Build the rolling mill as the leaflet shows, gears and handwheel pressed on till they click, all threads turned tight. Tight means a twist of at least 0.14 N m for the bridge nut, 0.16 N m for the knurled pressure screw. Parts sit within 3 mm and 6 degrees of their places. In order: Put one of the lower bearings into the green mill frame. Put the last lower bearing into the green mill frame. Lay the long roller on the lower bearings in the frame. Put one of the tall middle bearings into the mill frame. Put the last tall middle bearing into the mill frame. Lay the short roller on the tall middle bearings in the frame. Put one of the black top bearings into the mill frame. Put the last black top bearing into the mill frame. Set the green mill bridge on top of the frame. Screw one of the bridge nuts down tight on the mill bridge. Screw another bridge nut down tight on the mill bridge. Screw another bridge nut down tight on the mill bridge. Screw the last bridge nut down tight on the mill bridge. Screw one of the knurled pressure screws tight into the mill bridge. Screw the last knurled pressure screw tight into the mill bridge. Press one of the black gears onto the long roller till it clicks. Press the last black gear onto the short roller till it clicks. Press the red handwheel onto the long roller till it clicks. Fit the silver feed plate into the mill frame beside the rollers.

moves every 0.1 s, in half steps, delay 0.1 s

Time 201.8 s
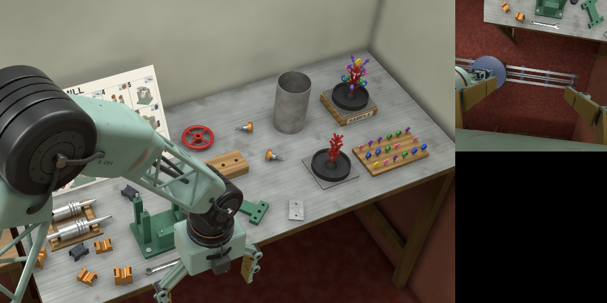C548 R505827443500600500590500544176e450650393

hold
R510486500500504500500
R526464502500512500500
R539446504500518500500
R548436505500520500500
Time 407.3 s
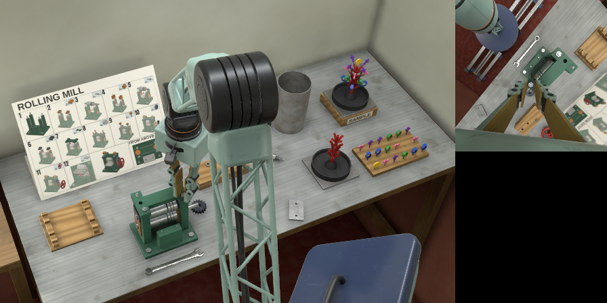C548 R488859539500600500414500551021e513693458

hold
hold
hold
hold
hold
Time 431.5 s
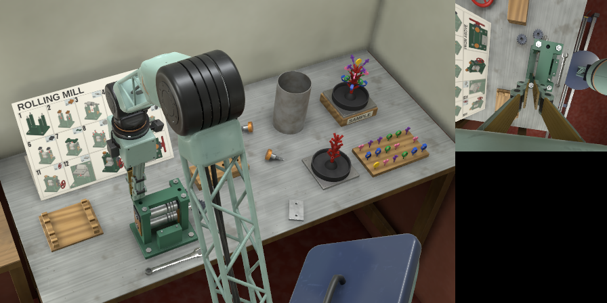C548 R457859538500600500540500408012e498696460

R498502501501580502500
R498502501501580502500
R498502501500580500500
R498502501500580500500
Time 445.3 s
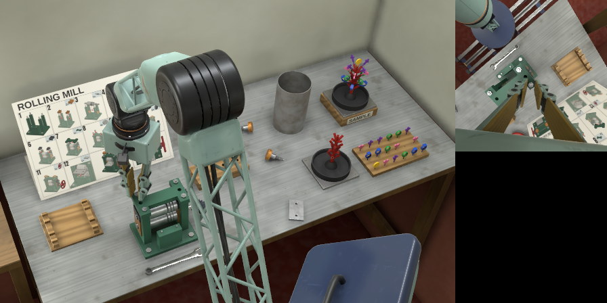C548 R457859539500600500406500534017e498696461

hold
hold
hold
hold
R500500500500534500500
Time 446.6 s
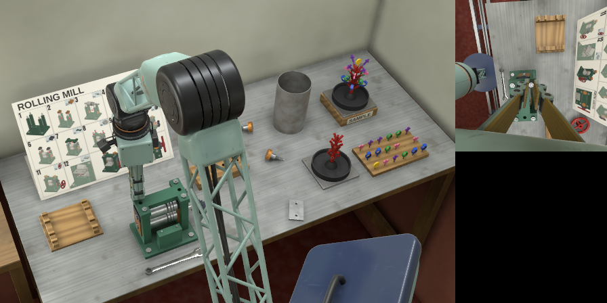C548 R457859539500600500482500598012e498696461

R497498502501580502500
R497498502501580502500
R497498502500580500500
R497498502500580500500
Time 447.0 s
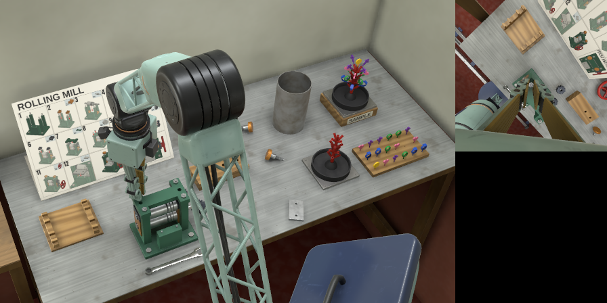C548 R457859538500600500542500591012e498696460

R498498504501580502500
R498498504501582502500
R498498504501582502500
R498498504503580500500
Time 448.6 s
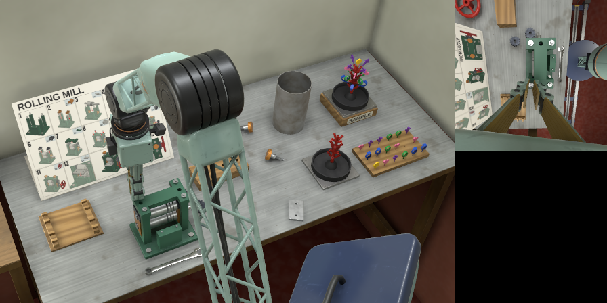C548 R457859538500600499523499403012e498697461

R501498502500580500500
R501498502500580500500
R501498502500582500500
R501498502500580500500
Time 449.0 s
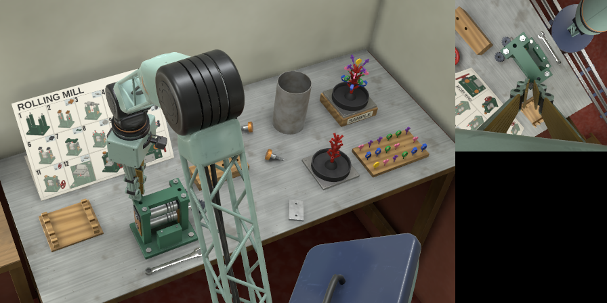C548 R457859539500600500462500407012e498696460

R501498502500570500510
R500498500500540500509
hold
hold
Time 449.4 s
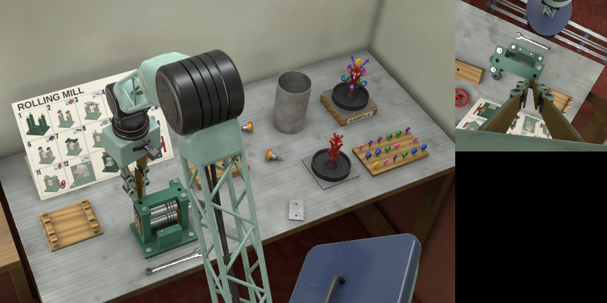C548 R457859539500600500423500436017e498696461

R500500500500494500500
R500500500500480500500
R500500500500464500500
R500500500500442500500
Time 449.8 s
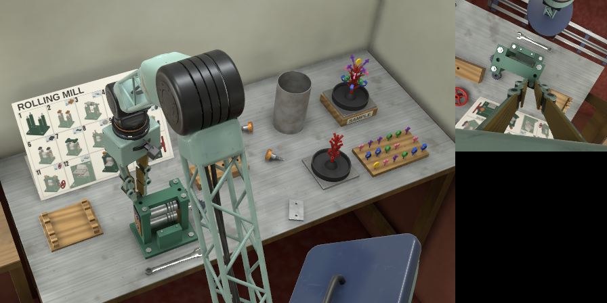C548 R457859539500600500427500431021e498696460

R500500500500428500500
R500500500500422500500
R500500500500420500500
R500500500500422500500
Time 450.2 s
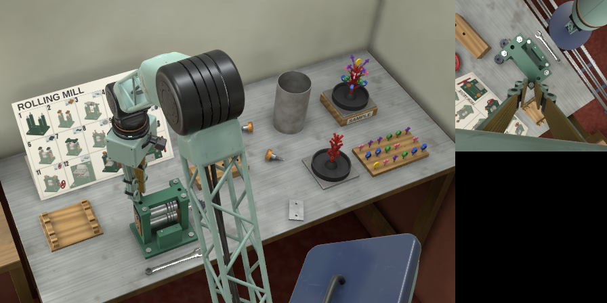C548 R457859539500600500470500405021e498696460

R500500500500422500500
R500500500500422500500
R500500500500422500500
R500500500500422500500
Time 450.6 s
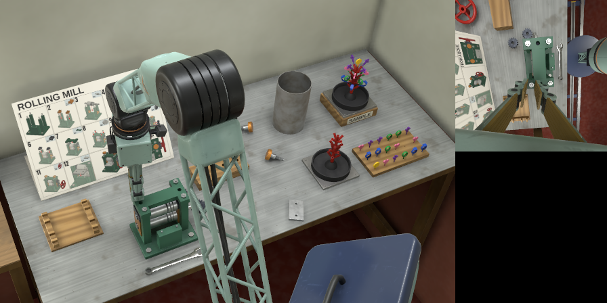C548 R457859539500600500530500404021e498696460

R500500500500422500500
R500500500500422500500
R500500500500422500500
R500500500500422500500
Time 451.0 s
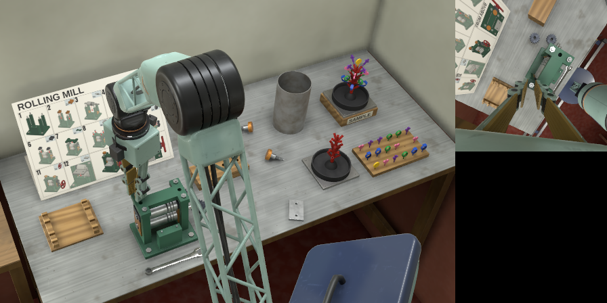C548 R457859539500600500578500438021e498696460

R500500500500422500500
R500500500500422500500
R500500500500422500500
R500500500500422500500
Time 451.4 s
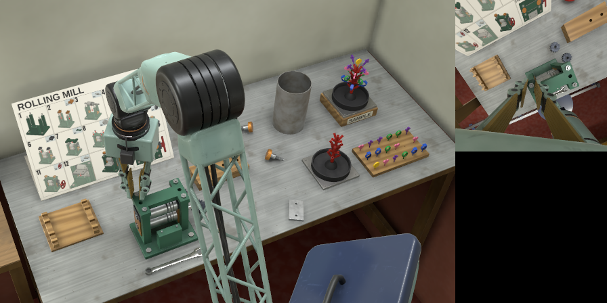C548 R457859539500600500600500493021e498696460

R500500500500422500500
R500500500500422500500
R500500500500420500500
R500500500500420500500
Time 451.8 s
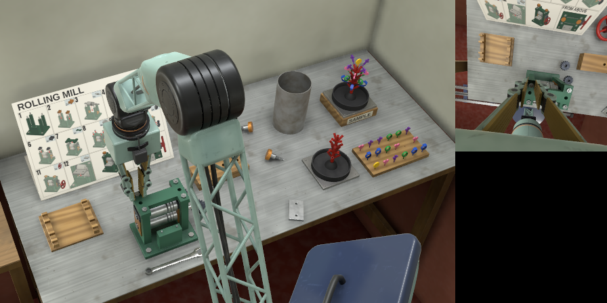C548 R457859539500600500586500551021e498696461

R500500500500422500500
R500500500500422500500
R500500500500422500500
R500500500500422500500
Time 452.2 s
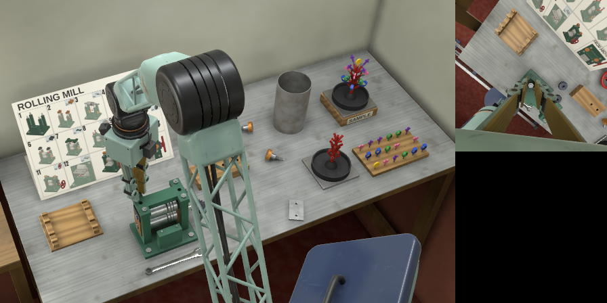C548 R457859539500600500541500591021e498696461

R500500500500422500500
R500500500500422500500
R500500500501422502500
R500500500501422502500
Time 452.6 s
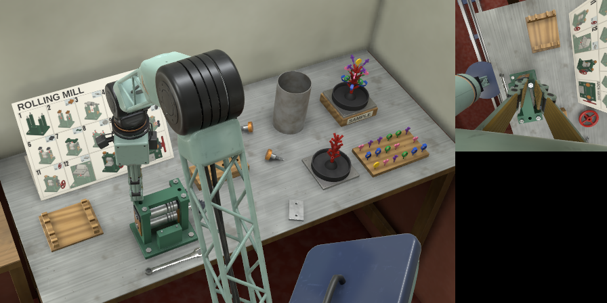C548 R457859539500600500483500598021e498696461

R502500499502422499500
R500500500502422499500
R500500500500422500500
R501500502500422500500
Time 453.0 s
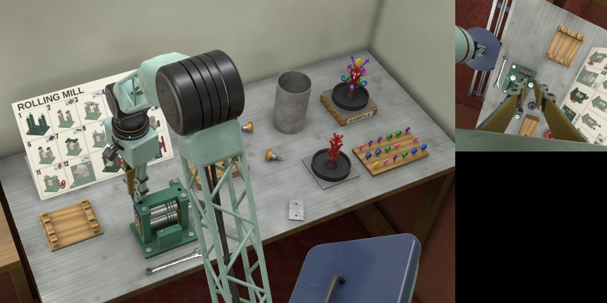C548 R457859539500600500430500571021e498696460

R500500500500438500500
R500500500500468500500
hold
hold
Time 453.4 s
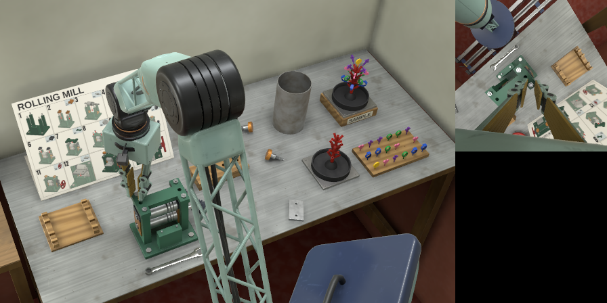C548 R457859539500600500406500534021e498696460

R500500500500502500486
hold
hold
hold
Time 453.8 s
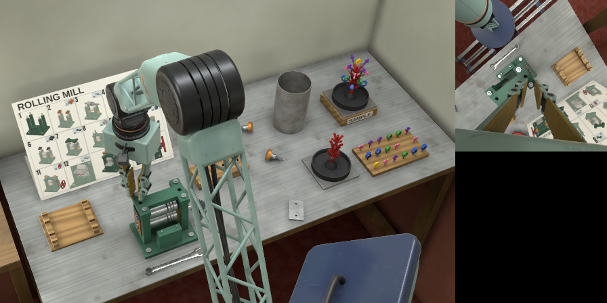C548 R457859539500600500406500534020e498696460

hold
hold
hold
hold
R497500500500534500500
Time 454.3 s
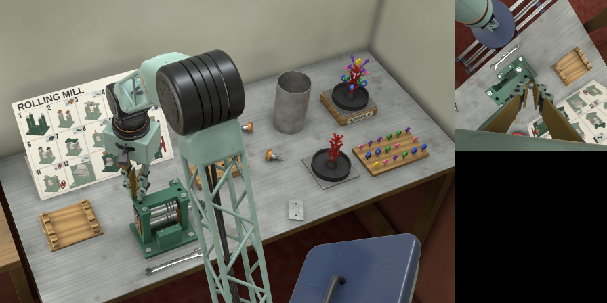C548 R457859539500600500406500535012e498696460

R497500500500568500500
R498500501500582500500
R498500501500582500500
R498500501501582502500
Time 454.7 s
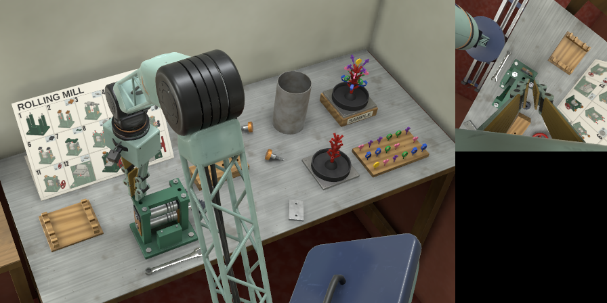C548 R457859539500600500428500569012e498696461

R497500500501580502500
R498500501501582502500
R498500501498582501500
R497498502501582502500
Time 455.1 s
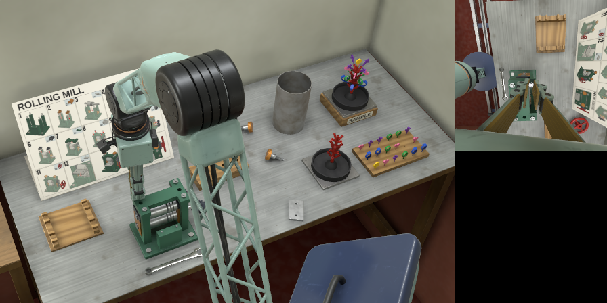C548 R457859539500600500481500598012e498696460

R497498502501582502500
R497498502501582502500
R497498502500582500500
R497498502501582502500
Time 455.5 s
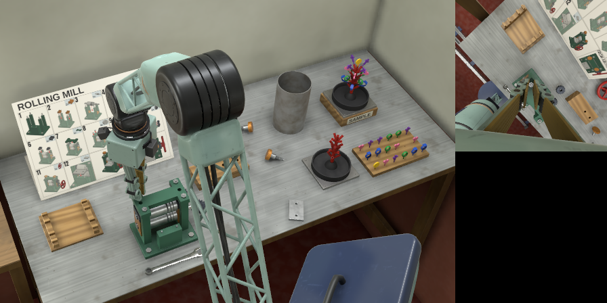C548 R457859538500600500541500591012e498696460

R498498504501582502500
R498498504501582502500
R498498504501582502500
R498498504501582502500
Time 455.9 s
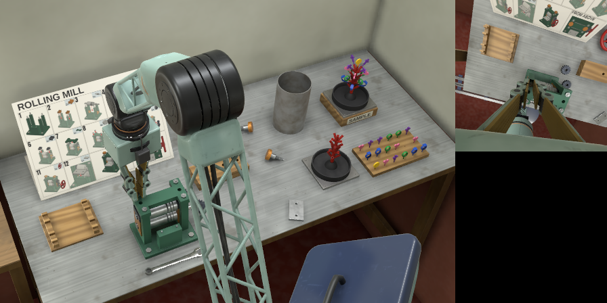C548 R457859538500600500587500550012e498696460

R498498504501582502500
R498498504501580502500
R498498504501582502500
R500498503501582502500
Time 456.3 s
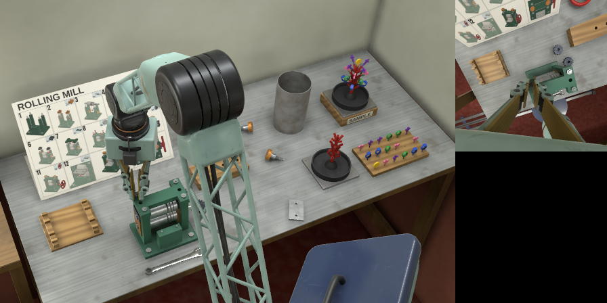C548 R457859538500600500600500491012e498696461

R501498504501582502500
R501498504500582500500
R501498504502582499500
R500498503502582499500
